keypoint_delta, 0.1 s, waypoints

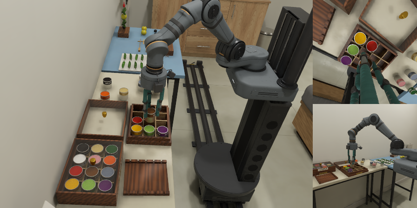R 28 698 879, -1 100 0, -97 -1 22, 43. Base. Camera 802, 4 60 80, 100 -7 0

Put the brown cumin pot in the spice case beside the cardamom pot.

R500509500496500501504500499 B500501500
